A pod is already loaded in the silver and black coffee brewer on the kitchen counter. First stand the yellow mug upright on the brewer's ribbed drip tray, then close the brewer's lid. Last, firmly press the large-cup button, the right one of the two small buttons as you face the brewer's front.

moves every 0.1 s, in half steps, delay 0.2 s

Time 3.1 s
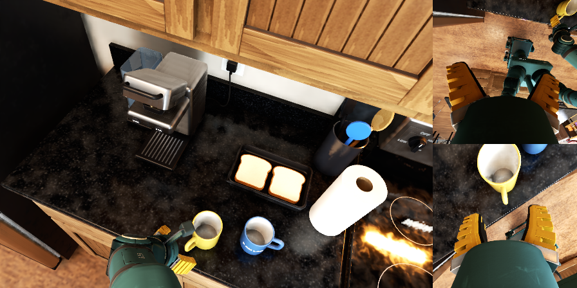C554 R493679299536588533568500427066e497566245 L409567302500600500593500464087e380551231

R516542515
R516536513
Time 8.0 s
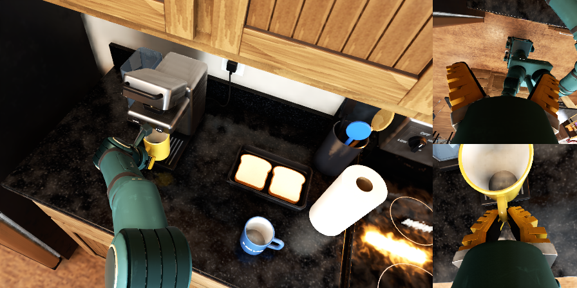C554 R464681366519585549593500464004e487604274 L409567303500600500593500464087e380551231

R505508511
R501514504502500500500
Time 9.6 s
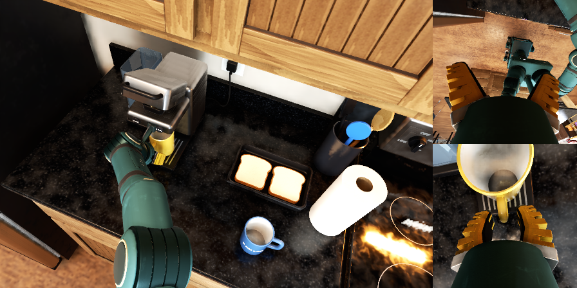C554 R466687371518585549594500465040e487610276 L409567303500600500593500464087e380551231

R493492479500500500540
R486482460500500500529
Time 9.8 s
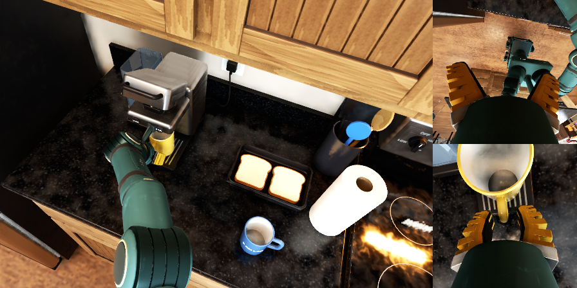C554 R465687371518585549594500465047e487610276 L409567303500600500593500464087e380551231

R483470455506500499500
R483462457511500495500e491438471
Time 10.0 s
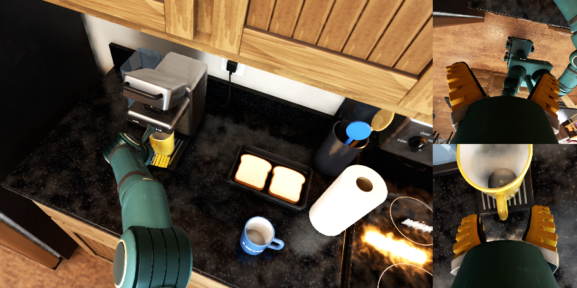C554 R464686368518585549594500465085e487605274 L409567303500600500593500464087e380551231

R487450466516500492500
R492440477524500490500
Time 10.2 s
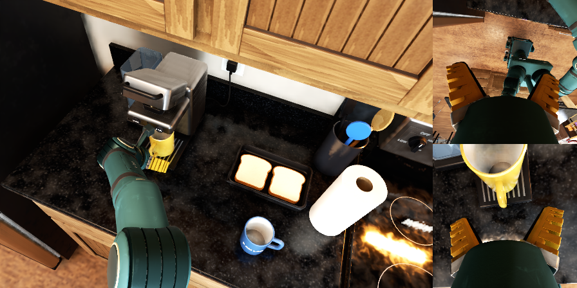C554 R462681362519583553594500465087e486598271 L409567303500600500593500464087e380551231

R494434485529502491500
R497434486531502490500
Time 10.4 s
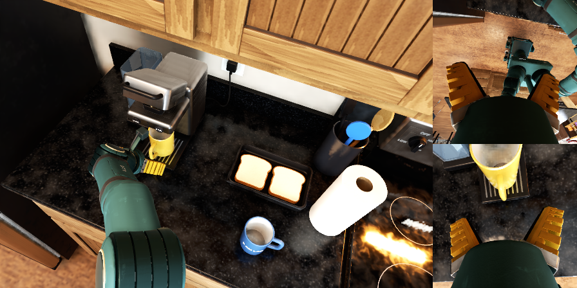C554 R461676360522579558594500465087e483591267 L409567303500600500593500464087e380551231

R497432488530500488500
R497438488528500489500
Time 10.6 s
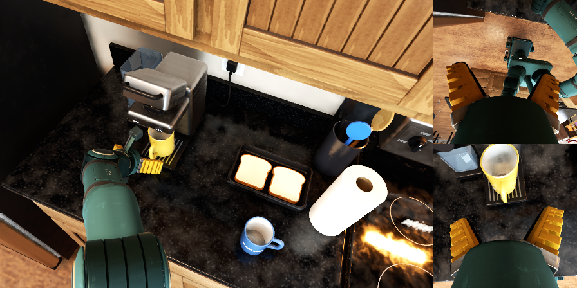C554 R461669358525571566593501464087e479585263 L409567303500600500593500464087e380551231

R499462494517500494500
R498486499
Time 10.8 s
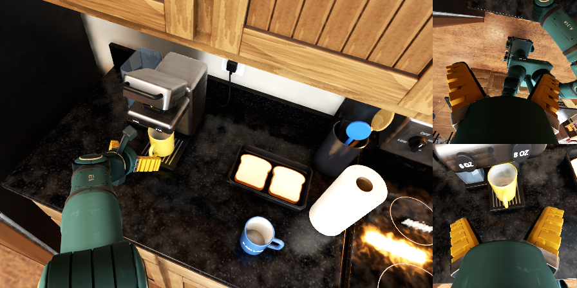C554 R460661357527562574594500465087e476580259 L409567303500600500593500464087e380551231

hold
hold
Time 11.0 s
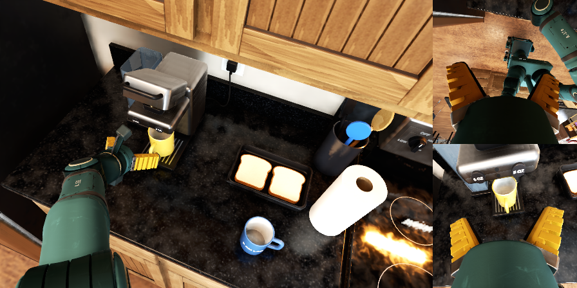C554 R460658356528558577594501465087e475579258 L409567303500600500593500464087e380551231

hold
hold
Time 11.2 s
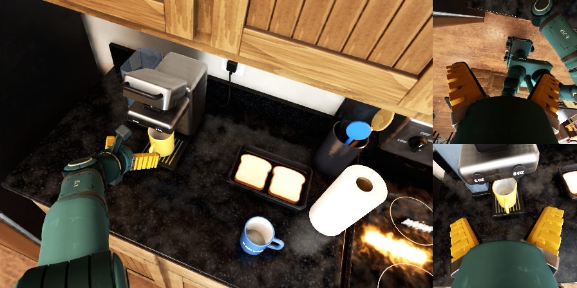C554 R460658356528558577594500465087e475579258 L409567303500600500593500464087e380551231

R501454504503502497460
R502406508507502496460
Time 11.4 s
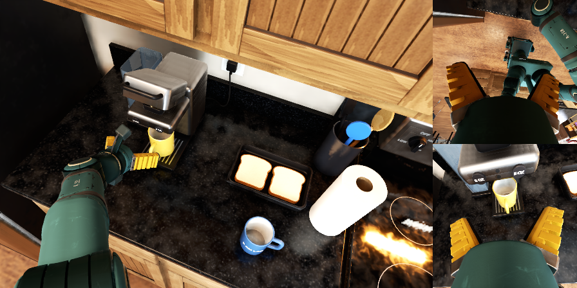C554 R460658356529558577594500465087e475579258 L409567303500600500593500464087e380551231

R502382508510500498460
R502388508508500498460
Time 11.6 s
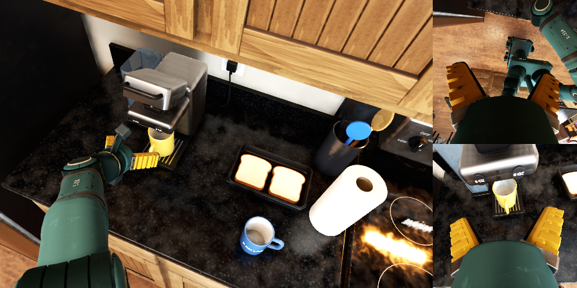C554 R460648357530555578593500464082e476576255 L409567303500600500593500464087e380551231

R502390510507500496460
R503390514509500496460
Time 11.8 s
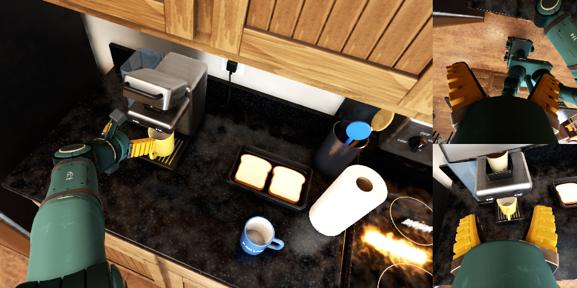C554 R460639358530553579593500464051e478572251 L409567302500600500593500464087e380551231

R504394517508502498460
R509396527508502498463
